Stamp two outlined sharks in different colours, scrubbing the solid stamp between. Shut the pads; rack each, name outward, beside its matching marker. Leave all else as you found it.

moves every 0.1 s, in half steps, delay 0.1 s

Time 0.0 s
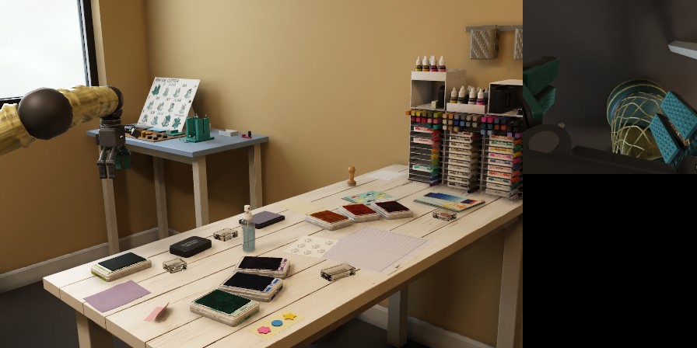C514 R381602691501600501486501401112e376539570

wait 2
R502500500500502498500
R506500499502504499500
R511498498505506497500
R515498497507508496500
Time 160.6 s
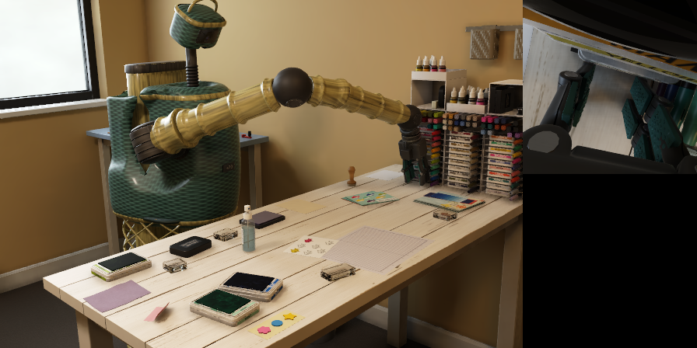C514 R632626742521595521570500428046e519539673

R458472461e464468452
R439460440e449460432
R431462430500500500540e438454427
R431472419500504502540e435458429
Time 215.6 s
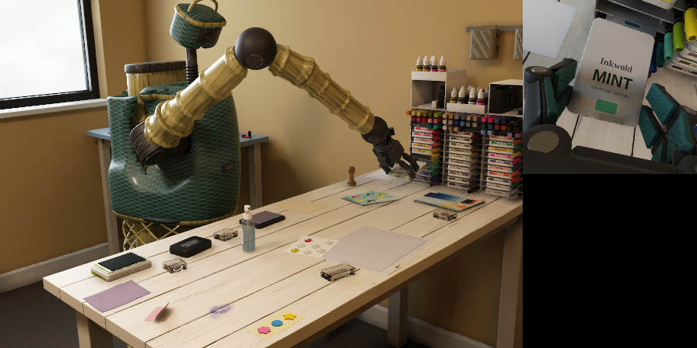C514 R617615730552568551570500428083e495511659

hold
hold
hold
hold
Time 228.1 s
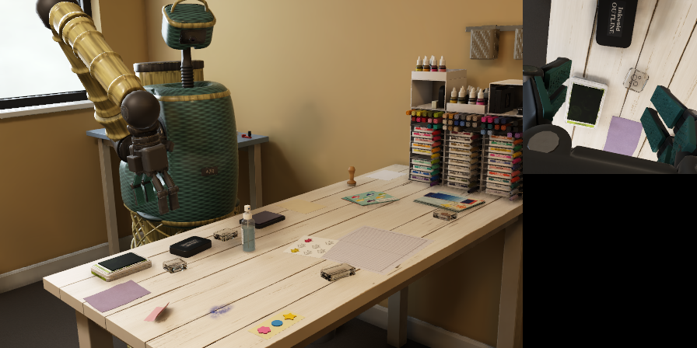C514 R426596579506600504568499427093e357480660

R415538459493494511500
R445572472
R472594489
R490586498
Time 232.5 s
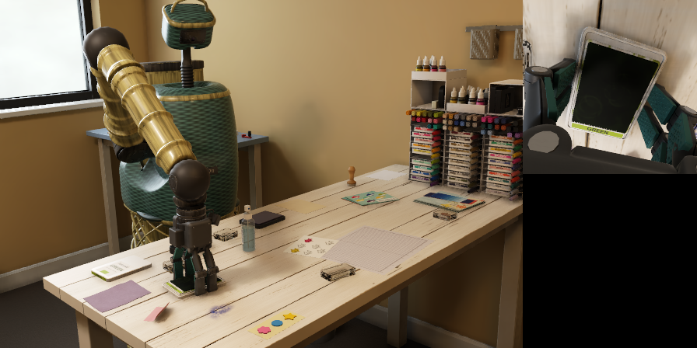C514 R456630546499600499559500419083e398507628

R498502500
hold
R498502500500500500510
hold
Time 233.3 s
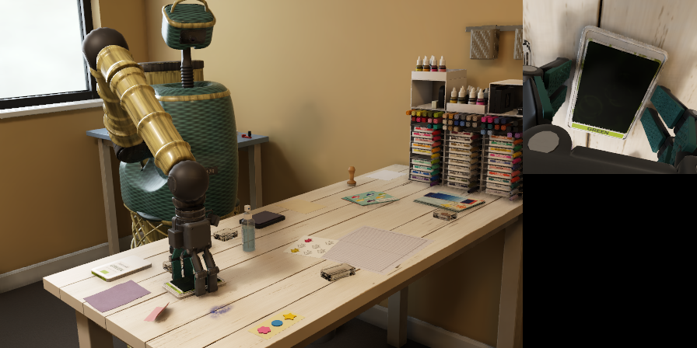C514 R456630546499600499559500419093e398507628

R495442505
R466444523500496500500
R430466541500492502500
R407484551500492500500
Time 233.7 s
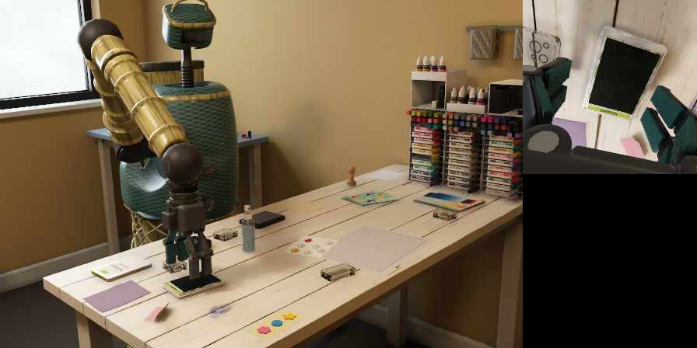C514 R448620550499600498561499421093e390499634

R402494556502492500500
R403498559502490500500
R404498557502490500500
R402496556502492500500
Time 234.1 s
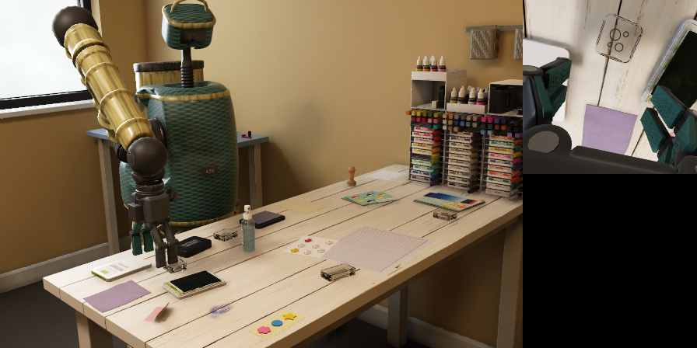C514 R430620561500600498566499424093e376493640

R404498555501492502500
R424500543501494502500
R447500530502496500500
R474500514
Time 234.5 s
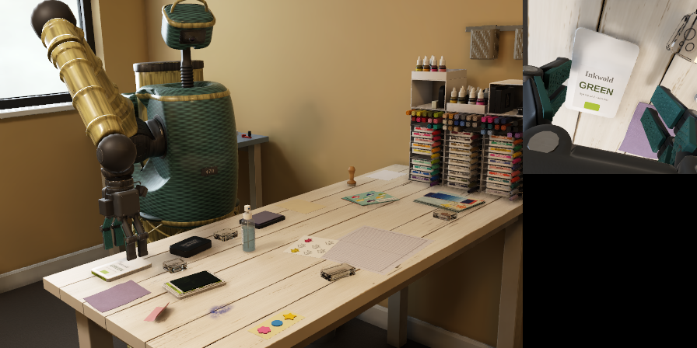C514 R412619570499600498569499428093e360488649

hold
R500500500500500502500
hold
R500498502
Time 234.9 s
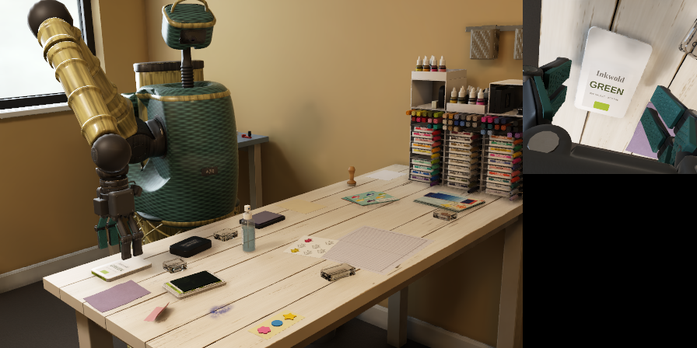C514 R410619571499600498570499428093e357487650

hold
R504500501
hold
hold
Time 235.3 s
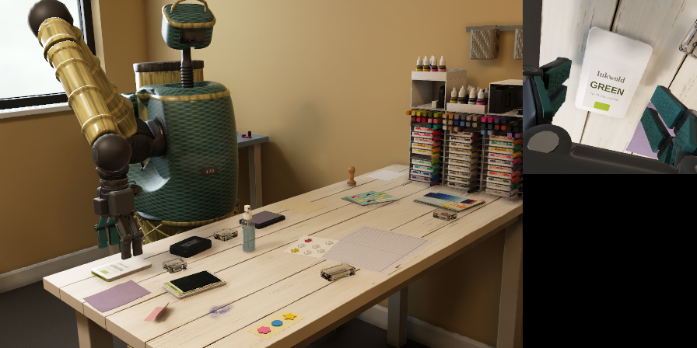C514 R410619572499600498570500428093e357487650

R502498500
hold
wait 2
R500514500500498500500
R500530502
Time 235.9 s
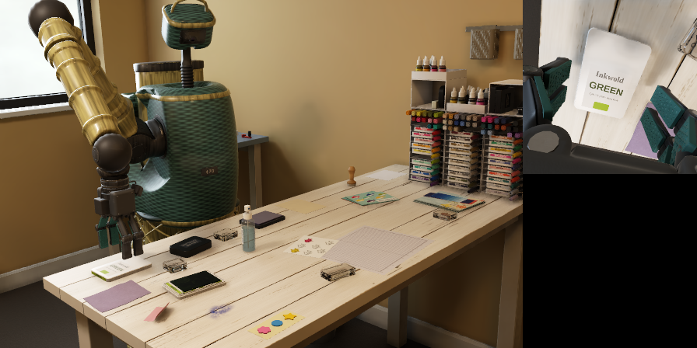C514 R410619572499600498570499428093e358487650

R500536502
R500532500
R500528502
R500524502
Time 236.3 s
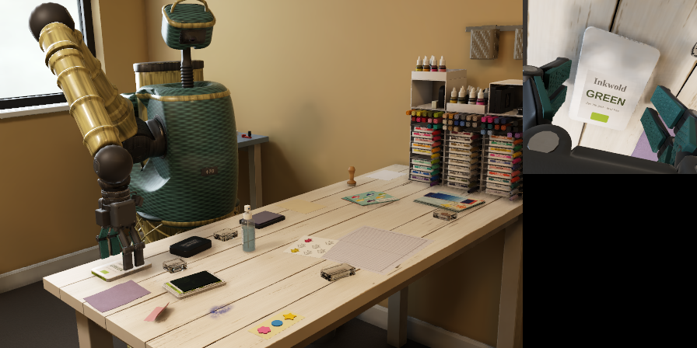C514 R410627572499600499570500429093e359490647

R500516502
R502508500
hold
hold
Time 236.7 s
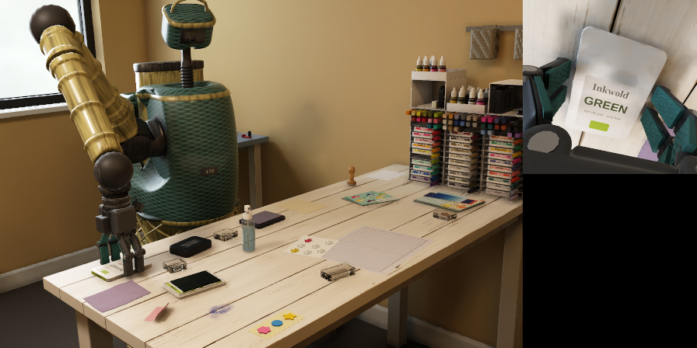C514 R410630572499600499570500429093e360491645

R500500500502500500479
hold
hold
hold
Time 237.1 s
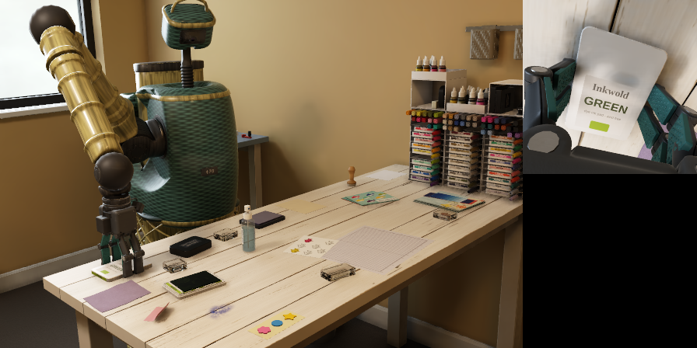C514 R410630572499600499570500429083e360491645

R501494502
R502474500
R507454496
R536458480500502500500
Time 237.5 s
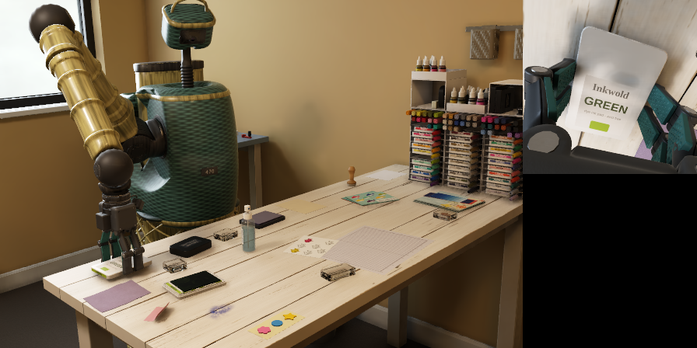C514 R411625571499600499570500429083e359490647

R567476463500506500500
R582494452500508500500
R584498452500508500500
R584498452498508500500
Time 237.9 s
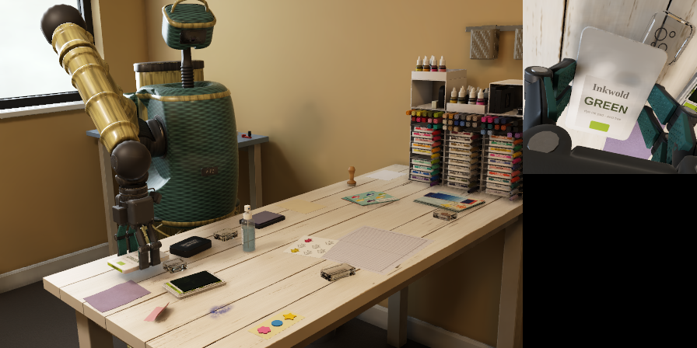C514 R426622562499600500567501425083e372492641

R586500451498508500500
R586500451498508500500
R588500453498508500500
R583500454498508500500
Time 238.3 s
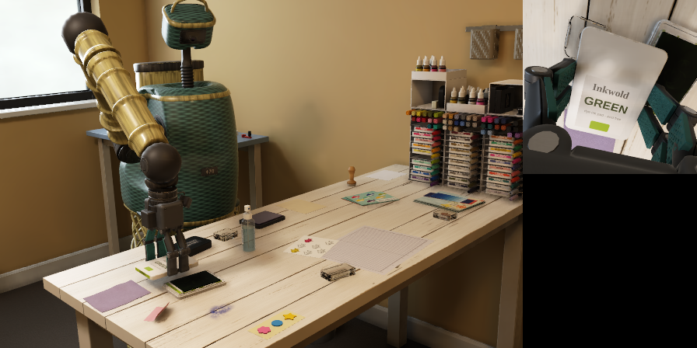C514 R445622552498600500562501421083e387499634

R574502460498508500500
R548514473
R524522485
R507518496
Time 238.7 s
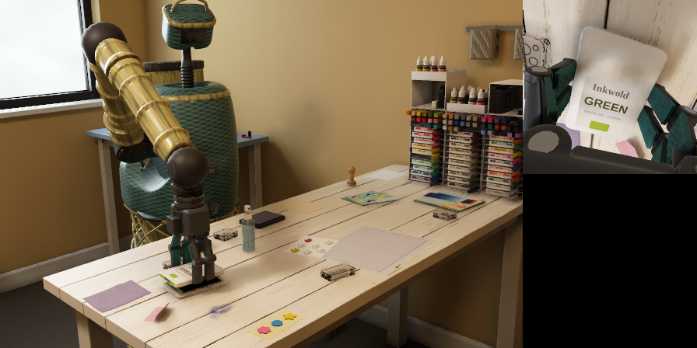C514 R456624546498600500559501419083e396504631

hold
R500498502
hold
hold
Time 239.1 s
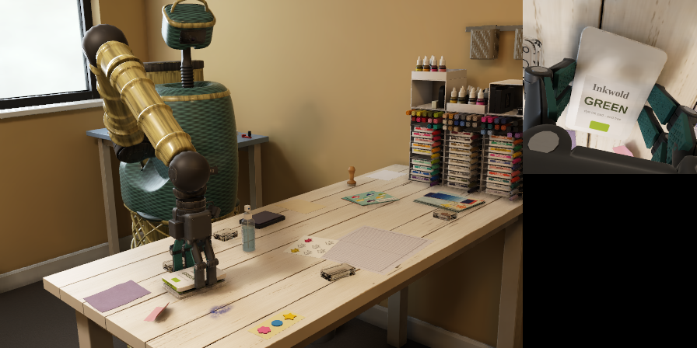C514 R456626546499600499559500419083e397505630

R498500500
R496500499
R496500499
hold
hold
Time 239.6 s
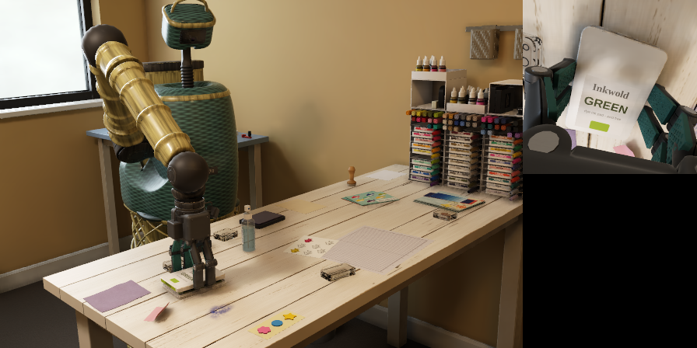C514 R456626546499600499559500419083e397505629

R500498502
hold
R500500500
R504506501500502498500
R503510503
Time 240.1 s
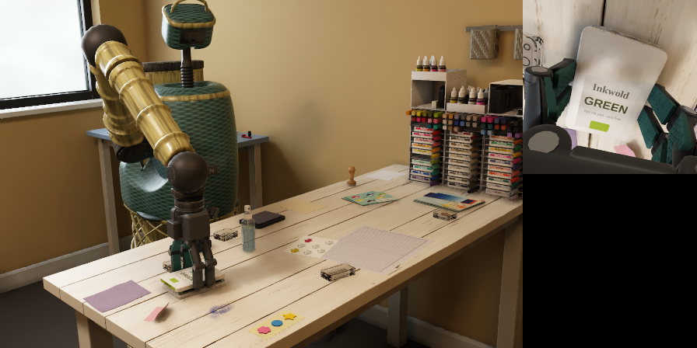C514 R456626546499600499559500419083e397505629

R503510503
R502506500
R502506500
R500508502
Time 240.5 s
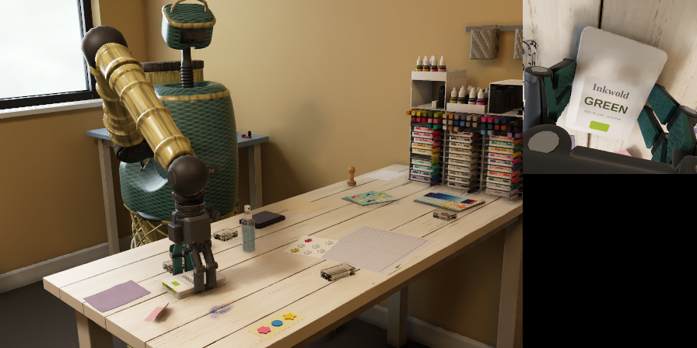C514 R456628546499600499558500419083e397506629

R500514502
R500518502
hold
hold
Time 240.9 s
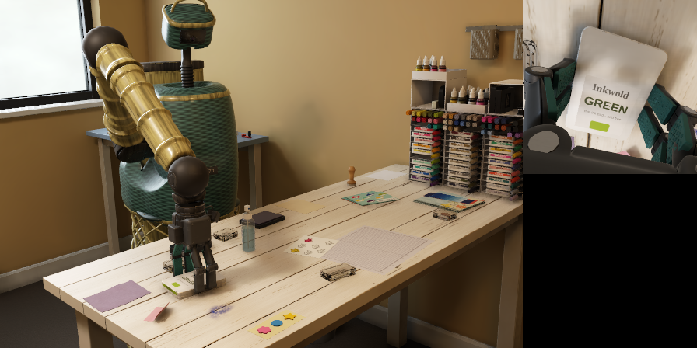C514 R456628546499600499558500419083e397506628

R500508500500500500511
R500500500502500499500
R498496500506500493500
R495490497508500485500
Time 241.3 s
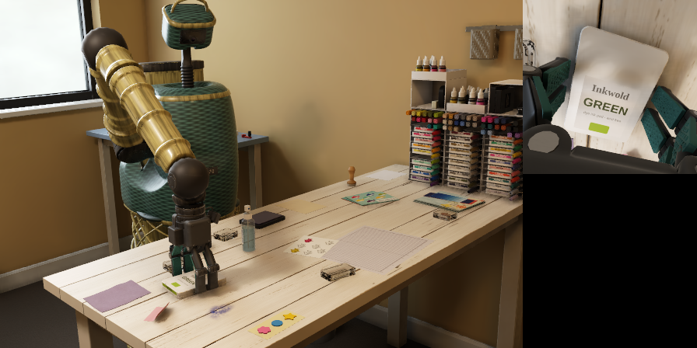C514 R456629546500600501558501419095e397507628

R491492494513500479500
R488496491518500476500
R488496491519500474500
R488494491519500474500
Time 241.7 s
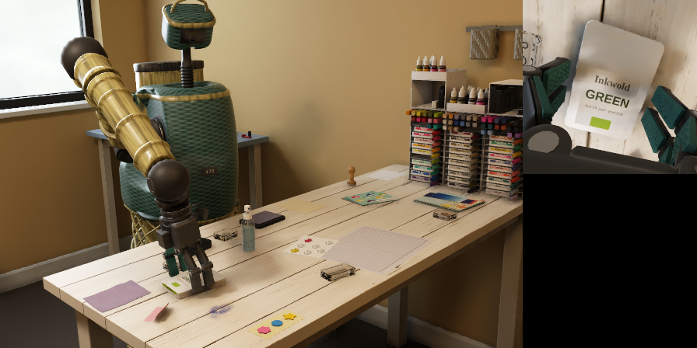C514 R454627544515598512559501419095e385512624

R488492491519500472500
R486494490519502472500
R486496490519502474500
R489494493516500475500
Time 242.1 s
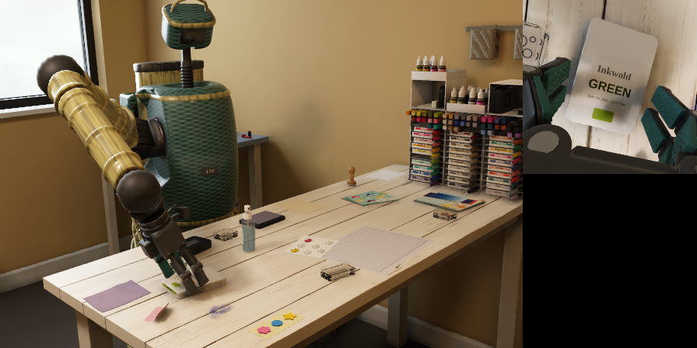C514 R451626542536590526558501419095e368525617

R491494494513500481500
R493496496510500486500
hold
hold
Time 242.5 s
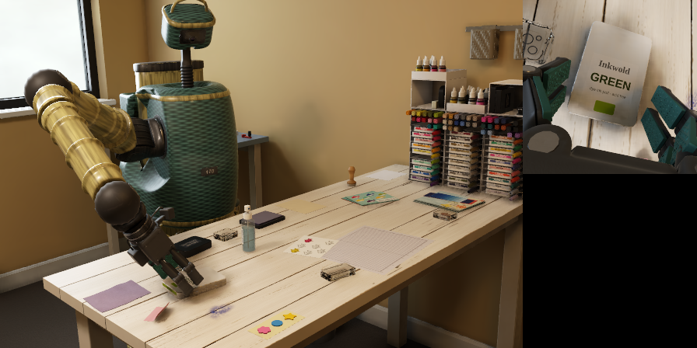C514 R449625541545583533559500419095e363532615

hold
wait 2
R502500500
R506498501
R505498503
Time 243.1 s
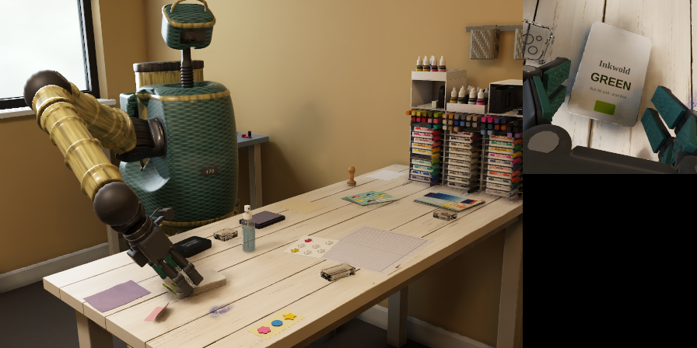C514 R449625541545583533559500419095e363532615

R503500503
hold
hold
hold
R496502499500500498500
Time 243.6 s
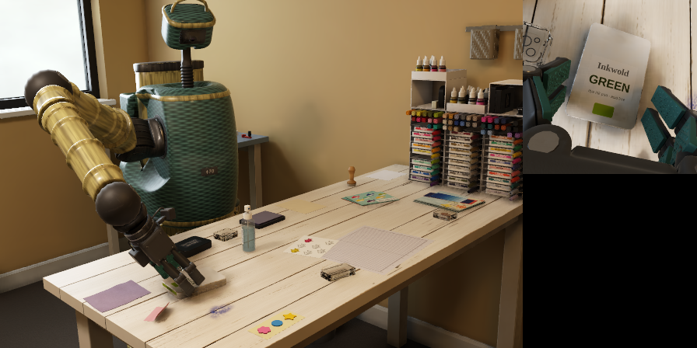C514 R450625541545583533559500419095e363531615

R492506498
R494508499
R500504500
hold
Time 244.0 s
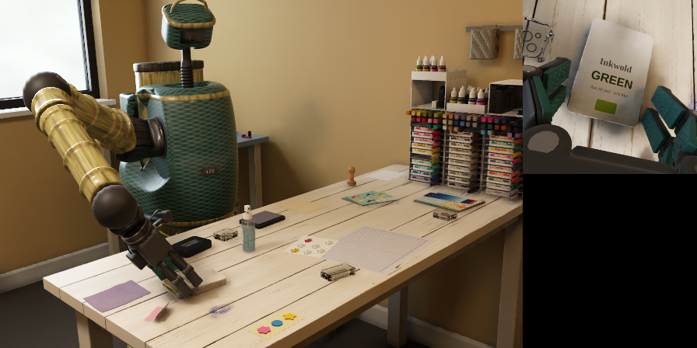C514 R449626541546583533559500419095e362533615

R502498500500500500477
R498498500
hold
hold
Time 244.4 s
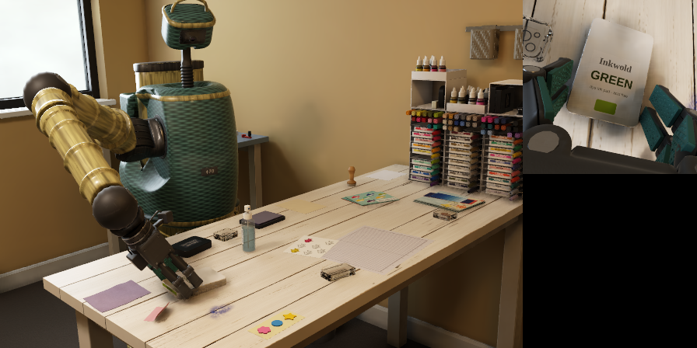C514 R449627541546583533559500419083e362533615

R504496501
R504474501
R502450500
R500444502
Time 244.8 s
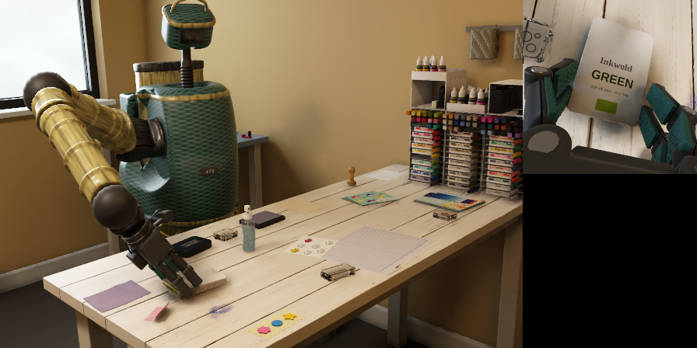C514 R449623541546583533558500419083e362530616

R500454502
R502474500
hold
hold
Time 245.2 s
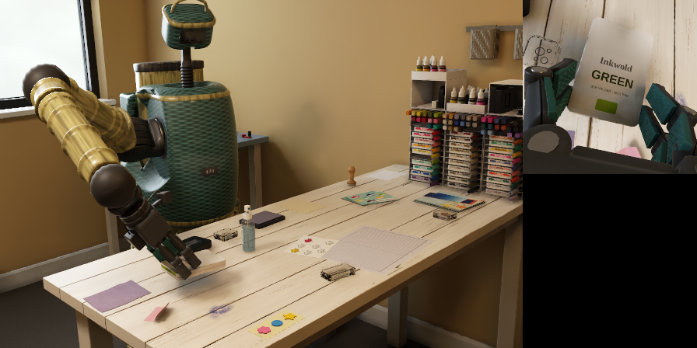C514 R449615541545583533559500419083e362528617

R498500501
R500498502
B500500508
R502498500 B500500523
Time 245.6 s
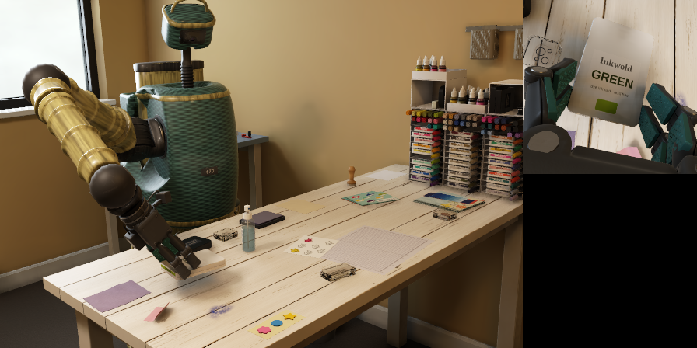C514 R449616541546583533559500419083e361528617

R506500499 B500500540
R508500502 B500500553
B500500563
R503498503 B500500568
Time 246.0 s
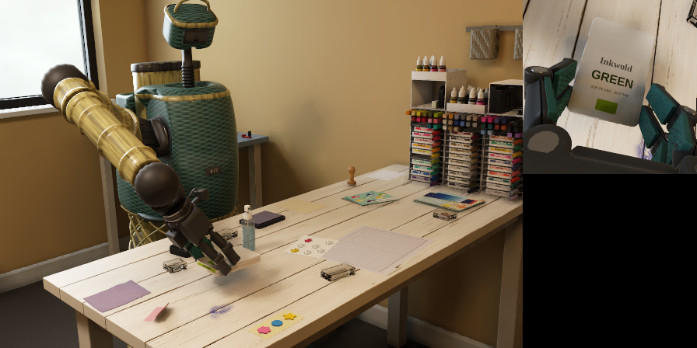C514 R474616544542583538567500426083e379528611

B500500569
B500500565
B500500557
R498498500 B500500545
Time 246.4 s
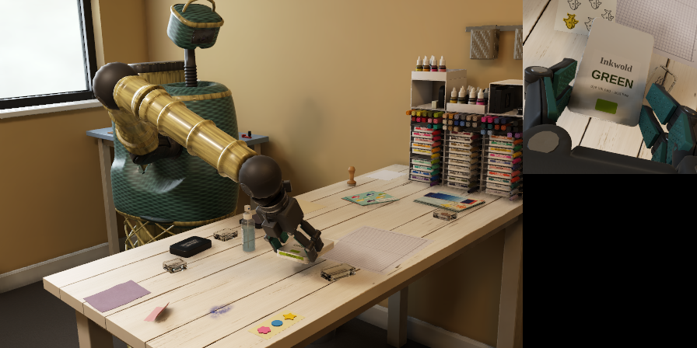C514 R523616561532583546582500442083e419528605

B500500530
R496498499 B500500513
R492498498
hold
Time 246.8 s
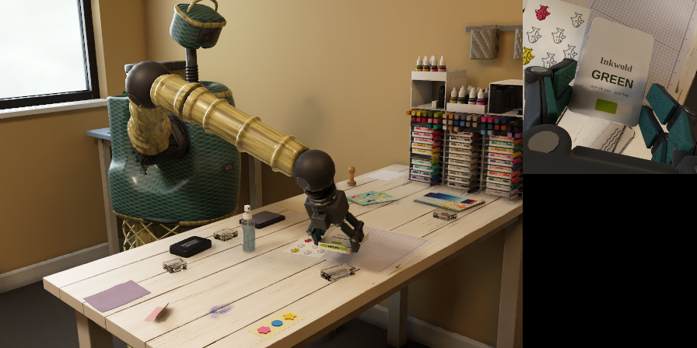C514 R538616568529583548586500448083e428528604

hold
hold
hold
hold
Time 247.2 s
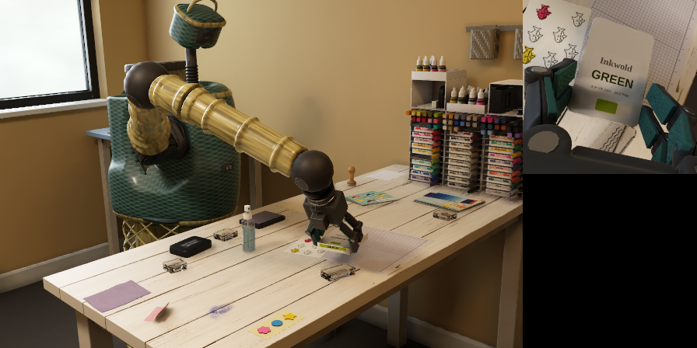C514 R538616568529583548586500448083e428528604

hold
hold
R512494528498502501500
R527490558
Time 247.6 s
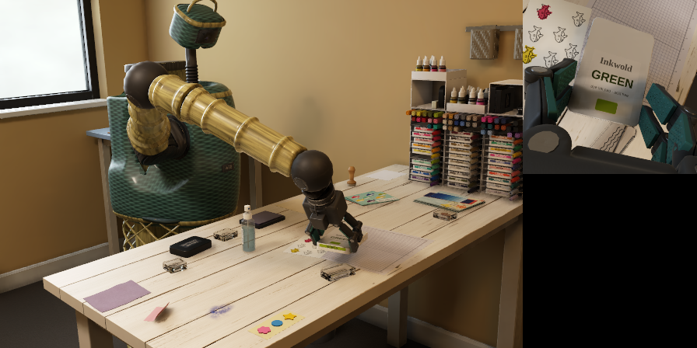C514 R539616569529583548585500447083e427527605

R538484581495504503500
R543484593495506505500
R546484598495506505500
R546484600495504503500
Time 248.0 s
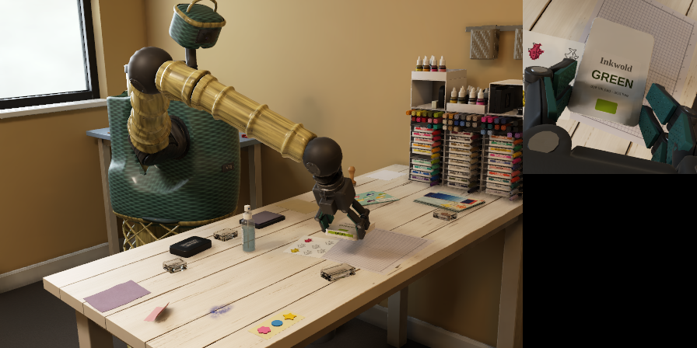C514 R546613586528585544583500445083e430520609

R544482599495504503500
R544484597495506503500
R546486598495506505500
R546486598495506505500
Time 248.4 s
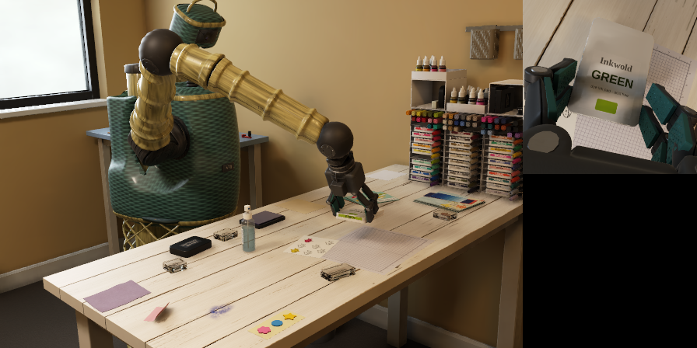C514 R556610607528588539581500441083e436509618

R544486597495504503500
R544488597495504503500
R546490598495506503500
R548492600495506503500
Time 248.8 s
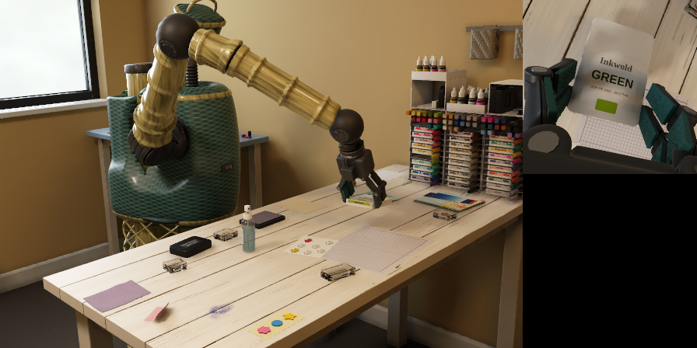C514 R565608628527590534579500438083e445500629

R546492600498504501500e551466562
R544494597500504500500e546474555
R546496598505504495500
R546496598509504490500
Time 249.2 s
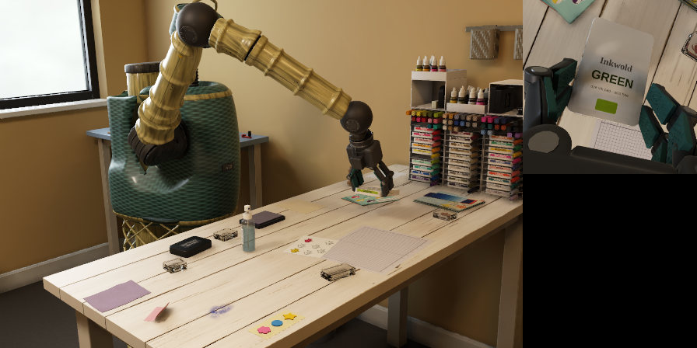C514 R575607650527591532576500436083e456493642

R546498598511504488500
R546500600511504488500
R548502600513504489500
R548504600513504489500
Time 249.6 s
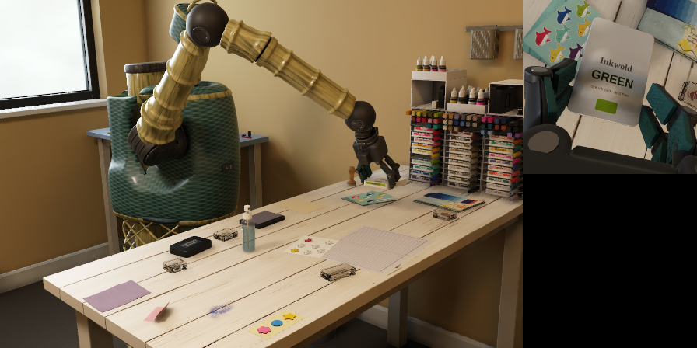C514 R585607671535586537574499433083e462493646

R546506598511504488500
R546506598511504488500
R546506598514504487500
R548506598514504487500
